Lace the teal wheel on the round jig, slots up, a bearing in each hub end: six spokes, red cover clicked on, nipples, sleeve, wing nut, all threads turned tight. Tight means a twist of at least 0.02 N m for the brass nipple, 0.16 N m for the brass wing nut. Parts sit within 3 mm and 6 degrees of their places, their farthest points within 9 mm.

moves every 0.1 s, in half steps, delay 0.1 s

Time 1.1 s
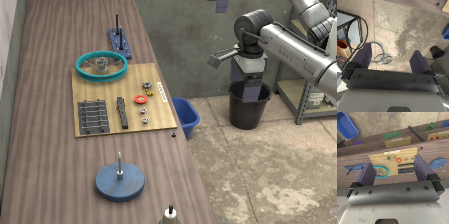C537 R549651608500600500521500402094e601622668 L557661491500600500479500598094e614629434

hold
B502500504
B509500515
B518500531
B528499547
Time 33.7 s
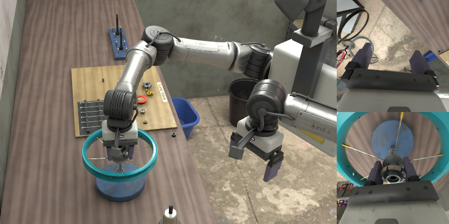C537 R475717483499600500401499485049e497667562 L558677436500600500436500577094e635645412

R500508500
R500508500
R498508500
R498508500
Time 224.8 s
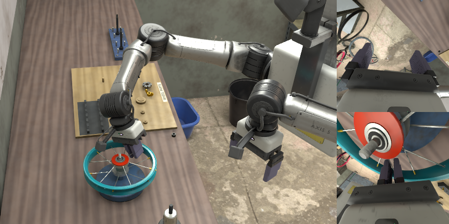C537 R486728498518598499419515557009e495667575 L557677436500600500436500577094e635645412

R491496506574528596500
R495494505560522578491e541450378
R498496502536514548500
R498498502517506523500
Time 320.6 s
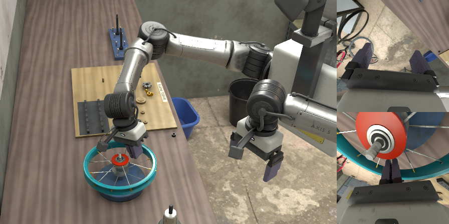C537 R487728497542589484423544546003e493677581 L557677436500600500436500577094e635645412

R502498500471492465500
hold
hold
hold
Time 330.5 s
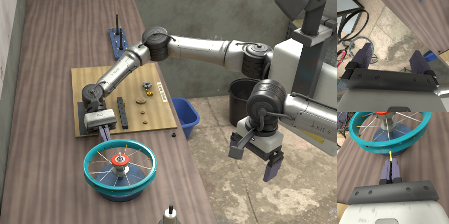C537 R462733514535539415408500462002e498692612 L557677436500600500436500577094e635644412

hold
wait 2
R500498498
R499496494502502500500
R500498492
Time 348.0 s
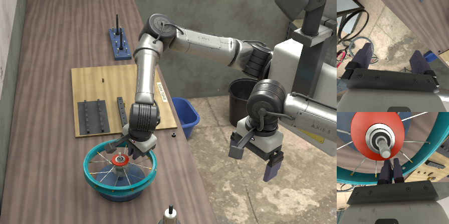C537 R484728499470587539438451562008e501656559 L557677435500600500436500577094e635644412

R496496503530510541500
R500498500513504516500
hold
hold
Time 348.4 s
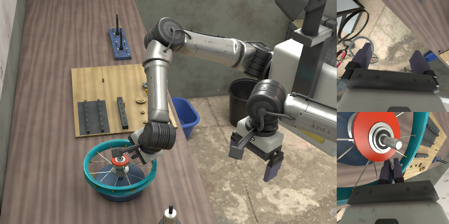C537 R484727499461578548447438558003e504655550 L557677436500600500436500577094e635644412

hold
R500502500495498493500
R502504500472490463500
R504504497447480429500
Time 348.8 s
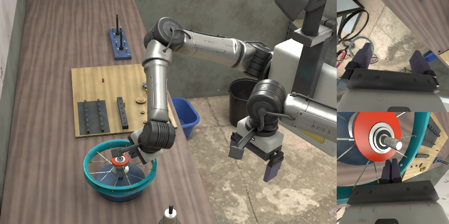C537 R485728498473589536435456562002e502655555 L558677435500600500436500577094e635644412

R506504497431474409500
R507502497429474406500e462578621
R509500494426474404500e472594595
R507498495429474410510e480600565
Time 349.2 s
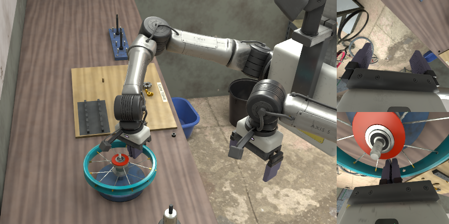C537 R486728497527596494420526554002e494670578 L557677436500600500436500577094e635645412

R504498499449482437507e488576535
R502498500475492468500
R500500500503502504500
R498502500525510532500
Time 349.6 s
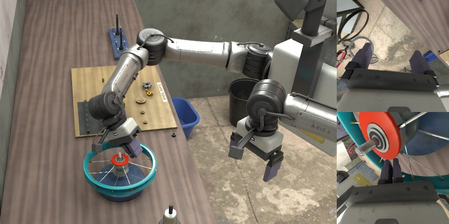C537 R486728497552583478427556539012e493679583 L557677436500600500436500577094e635645412

R496502501547518562500
R494504503563522583500e520404435
R493500503571526594500
R493496505571526594500
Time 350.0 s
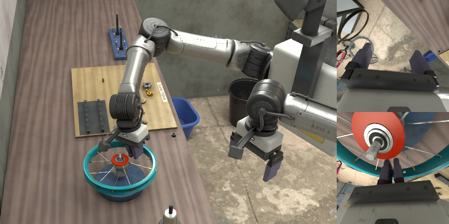C537 R485728498501599512421494561008e496662571 L557677436500600500436500577094e635645412

R493494505563524583500e535460385
R495494505550520568492e528488405
R498498502530512539500
hold
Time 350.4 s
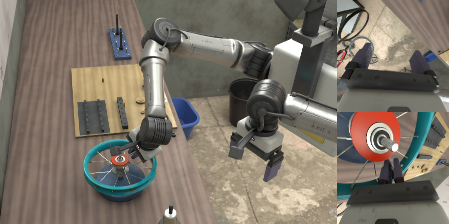C537 R484727499462580547446440559007e502657552 L558677435500600500436500577094e635645412

R498500500503500504500
R498502500497498494500
R504504497472490463500
R506506497447480429500
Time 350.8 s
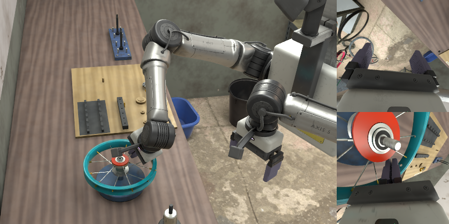C537 R485728498468585541440448561002e501658555 L558677435500600500436500577094e635645412

R506504499431474409500
R506502497429472406500
R509500494426472404500
R509498494429474410510e484592562
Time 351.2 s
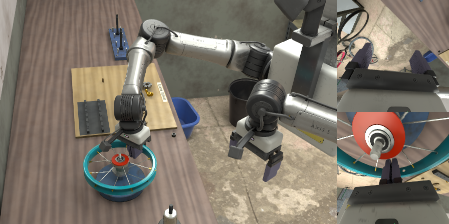C537 R486728497535593489421536549002e494673579 L557677436500600500436500577094e635645412

R504496497449484437507e492564534
R500498500473492465500
R502500500489496486500
hold
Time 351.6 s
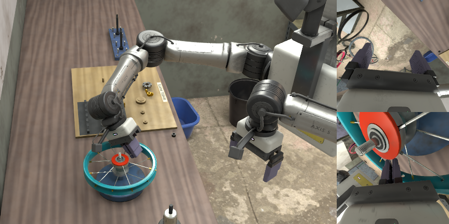C537 R487728497556579476429561536008e493682583 L558677436500600500436500577094e635645412

hold
hold
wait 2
R498502500522508528500
R496502503546518560500
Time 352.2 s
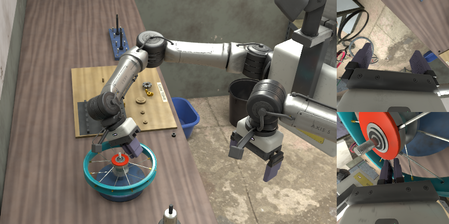C537 R486728498551584479427554540008e493681583 L557677436500600500436500577094e635645412

R494500501563522582500
R493502503568526589500
R493498503567526591500e531412396
R493496505563524585500
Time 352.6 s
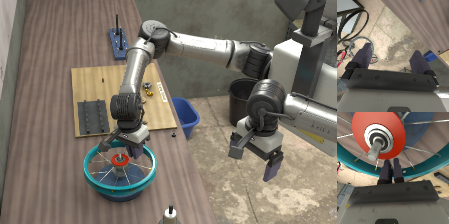C537 R485728498501599513422492562008e497663568 L557677436500600500436500577094e635645412

R493494505552518569500
R496496503539514552492
R498498502522508530500
hold
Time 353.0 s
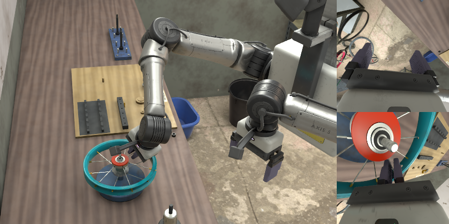C537 R484727499463580546445441559008e502657552 L557677436500600500436500577094e635645412

hold
R500502500497498493500
R504504499474490462500
R506506497447480429500
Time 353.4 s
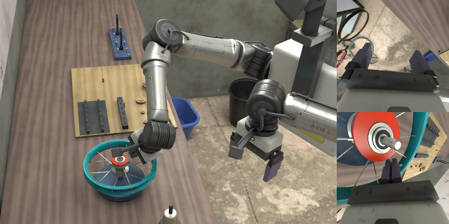C537 R485728498468585541440448561002e501658555 L558677435500600500436500577094e635645412

R506504499431474409500
R506502497429474406500
R509500494428474404500e477586592
R509498494429474410510
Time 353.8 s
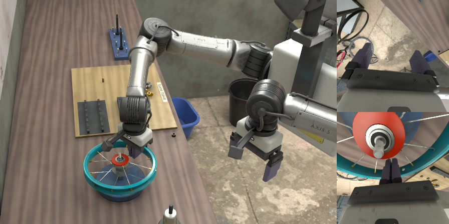C537 R486728498527596494420526554002e494672578 L557677436500600500436500577094e635645412

R504496497449482437507
R500498500474492468500
R500500500503502504500
R498504500525510532500
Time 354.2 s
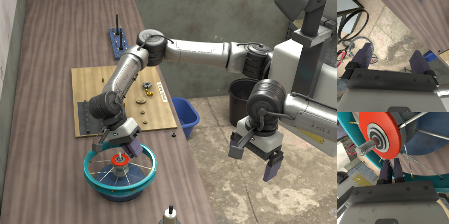C537 R486728498552583478427556539008e493681583 L557677436500600500436500577094e635645412

R496502501549516562500
R494502503563524583500
R493498503571526594500e527402407
R493498505569526593500e536416383
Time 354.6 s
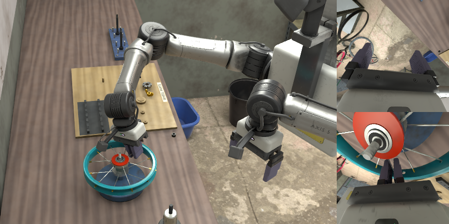C537 R486728498510599506420504560008e496665572 L557677436500600500436500577094e635645412

R493496505563524583500
R495496505550520568492
R498496502530510541500
hold
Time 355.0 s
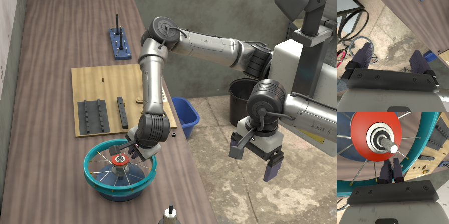C537 R484728499463581546445441559008e503657552 L558677436500600500436500577094e635645412

hold
hold
R500500500
R500500500495500493500
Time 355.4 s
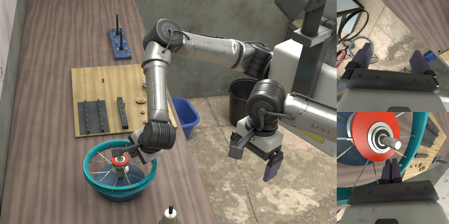C537 R484727499461579548447438558002e503657551 L557677436500600500436500577094e635645412

R502504498472490463500
R506506497448480431500
R506504497434474411500
R507502497428474404500
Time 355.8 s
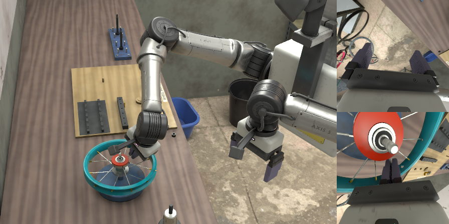C537 R485728498494598518423484562002e497663569 L557677436500600500436500577094e635645412

R509500494426474404500e474592595
R507498495429474410510e484590566
R504498497449482437507
R500500500475492468500
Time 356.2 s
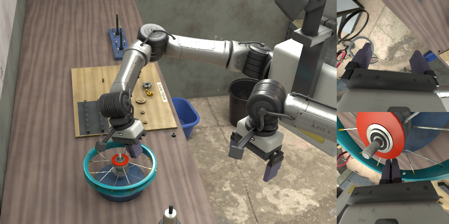C537 R486728497551583479426555540005e493680583 L557677436500600500436500577094e635645412

R500500500505502505500
R498502500528510537500
R496502501549518566500
R493502503563524583500
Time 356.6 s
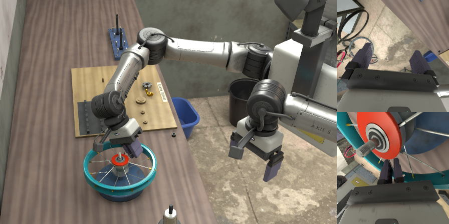C537 R486728498538591486422540548008e493673580 L557677436500600500436500577094e635645412

R493500503571526592500
R493498505569526593500e538418381
R494496503558522578500
R494494503544516559492
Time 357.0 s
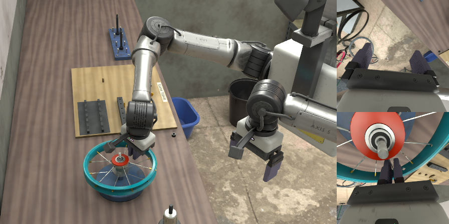C537 R485728499479593531431463563008e500658559 L557677435500600500436500577094e635645412

R497498505527510535500
R498498502514506518500
R500500502505502507500
hold
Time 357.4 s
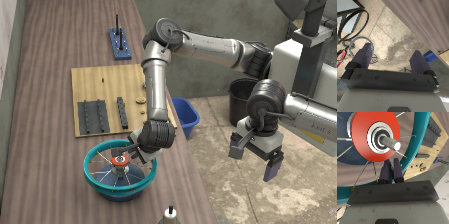C537 R484727499462579548447439558004e503656551 L557677436500600500436500577094e635645412

R500500500
hold
hold
hold
R504504497472490463500
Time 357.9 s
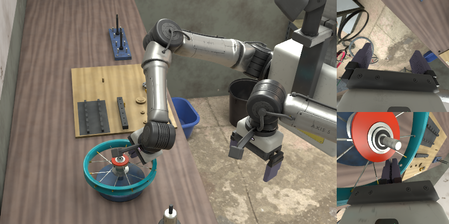C537 R484727499461579548447438558002e503656551 L557677436500600500436500577094e635645412

R505504495445480425500
R504504497429474408500
R507502497429472406500
R509500494426472404500
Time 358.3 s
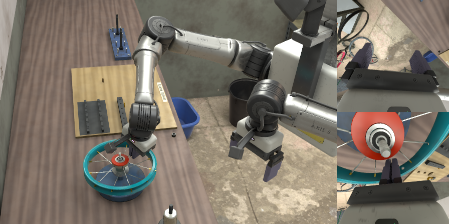C537 R486728498510599506420505559002e495667574 L557677436500600500436500577094e635645412

R507498495429474408510e482596565
R504498497449484435507e493564536
R502498500474492468500
R500500500503502506500
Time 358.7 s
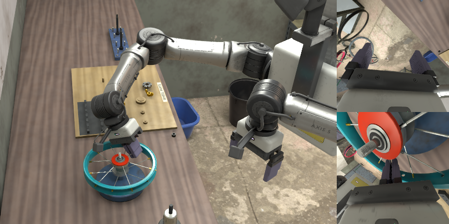C537 R487727497553582477428558538002e493681583 L557677436500600500436500577094e635645412

R498502500525510534500
R496504501549518562500
R493502503563524582500
R493498503571526592500
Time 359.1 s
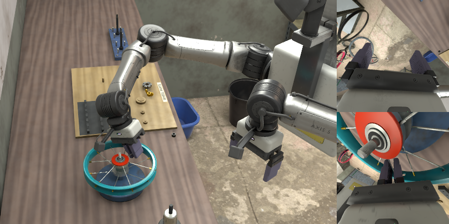C537 R486728498518598500419515557008e495669577 L557677436500600500436500577094e635645412

R493498505571526594500
R495496505563524583500
R494494503550518568492
R496496503530510541500
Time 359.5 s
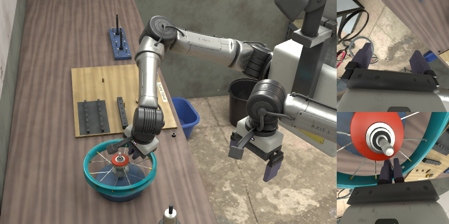C537 R485728499470587539438451561008e502657554 L558677435500600500436500577094e635645412

hold
hold
R500500500500500500500
hold
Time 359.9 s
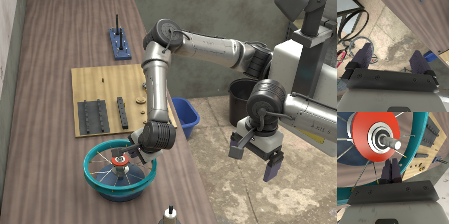C537 R484727499461579548447438558002e503657551 L557677436500600500436500577094e635645412

R502502500495498493500e499494504
R502504500472490463500
R504504497447480429500
R506506497433474409500
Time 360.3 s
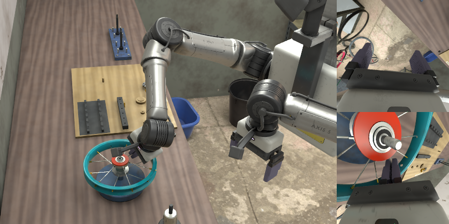C537 R485728498473589536435456562002e499658562 L558677435500600500436500577094e635645412

R507502497429474406500
R509500494426474404500
R507498497429474410510
R504498499449482437507
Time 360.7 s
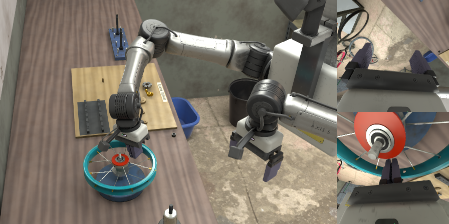C537 R486728497542589484423544545002e493677581 L557677436500600500436500577094e635645412

R502498500475492468500
R500500500503502504500
R498504500525510532500e503458485
R496504501549518562500
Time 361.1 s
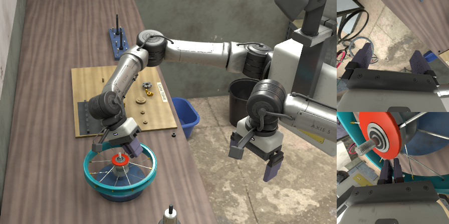C537 R486728498545587482424548544008e493678582 L557677436500600500436500577094e635645412

R493502503563524583500
R493500503571526592500
R493498505569526593500e538416383
R495496505563524583500
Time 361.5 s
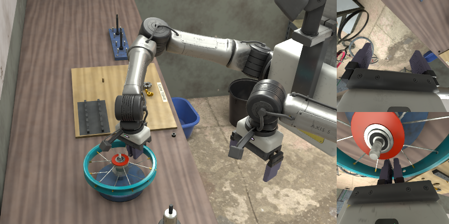C537 R485728498487596524427474563008e498660565 L557677436500600500436500577094e635645412

R494494503550518570492
R496496503530510541500
hold
hold
